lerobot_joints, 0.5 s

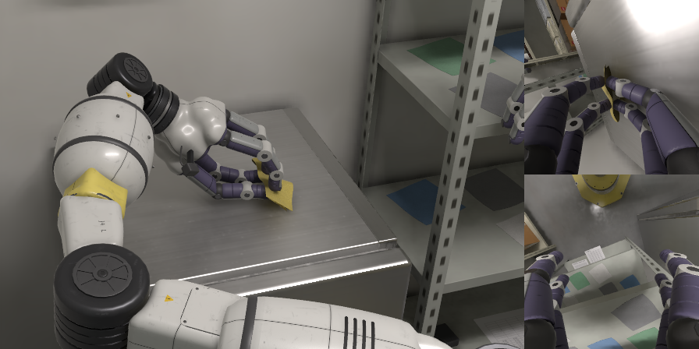R joints 132 14 -93 87 128 -98 -5, 571 0 1031, 0 0 -100, 17 99 0, 202, tips 29 -117 235, 29 116 235, -29 116 235, -29 -116 235. L joints 124 75 -112 84 -35 87 92, 665 560 888, 5 -75 -65, 16 65 -74, 0, tips 29 0 232, 29 -26 233, -29 -10 235, -29 15 234. Torso joints 346. Camera -634 766 1768, 82 -13 -55, -14 -99 3
{"right_j1.pos": 132.3, "right_j2.pos": 13.7, "right_j3.pos": -93.0, "right_j4.pos": 87.2, "right_j5.pos": 128.0, "right_j6.pos": -98.0, "right_j7.pos": -5.2, "right_grip.pos": 100, "right_thumb_x.pos": 29.5, "right_thumb_y.pos": -116.6, "right_thumb_z.pos": 234.6, "right_index_x.pos": 29.5, "right_index_y.pos": 116.4, "right_index_z.pos": 234.7, "right_middle_x.pos": -29.5, "right_middle_y.pos": 116.4, "right_middle_z.pos": 234.7, "right_ring_x.pos": -29.5, "right_ring_y.pos": -116.4, "right_ring_z.pos": 234.7, "left_j1.pos": 124.0, "left_j2.pos": 75.0, "left_j3.pos": -112.3, "left_j4.pos": 83.6, "left_j5.pos": -35.3, "left_j6.pos": 87.0, "left_j7.pos": 91.9, "left_grip.pos": 0, "left_thumb_x.pos": 29.3, "left_thumb_y.pos": -0.3, "left_thumb_z.pos": 232.1, "left_index_x.pos": 29.5, "left_index_y.pos": -25.6, "left_index_z.pos": 232.6, "left_middle_x.pos": -29.5, "left_middle_y.pos": -9.8, "left_middle_z.pos": 234.6, "left_ring_x.pos": -29.5, "left_ring_y.pos": 14.9, "left_ring_z.pos": 234.4, "t1.pos": 345.8}

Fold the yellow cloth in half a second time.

{"right_j1.pos": 132.3, "right_j2.pos": 13.7, "right_j3.pos": -93.0, "right_j4.pos": 87.2, "right_j5.pos": 127.9, "right_j6.pos": -98.0, "right_j7.pos": -5.2, "right_grip.pos": 100, "right_thumb_x.pos": 29.5, "right_thumb_y.pos": -116.6, "right_thumb_z.pos": 234.7, "right_index_x.pos": 29.5, "right_index_y.pos": 116.3, "right_index_z.pos": 234.7, "right_middle_x.pos": -29.5, "right_middle_y.pos": 116.3, "right_middle_z.pos": 234.7, "right_ring_x.pos": -29.5, "right_ring_y.pos": -116.3, "right_ring_z.pos": 234.7, "left_j1.pos": 127.3, "left_j2.pos": 73.8, "left_j3.pos": -114.5, "left_j4.pos": 83.9, "left_j5.pos": -41.0, "left_j6.pos": 88.8, "left_j7.pos": 93.9, "left_grip.pos": 0, "left_thumb_x.pos": 29.4, "left_thumb_y.pos": -8.0, "left_thumb_z.pos": 228.4, "left_index_x.pos": 29.5, "left_index_y.pos": -14.2, "left_index_z.pos": 228.7, "left_middle_x.pos": -29.5, "left_middle_y.pos": 9.8, "left_middle_z.pos": 225.7, "left_ring_x.pos": -29.5, "left_ring_y.pos": -4.2, "left_ring_z.pos": 226.1, "t1.pos": 346.5}
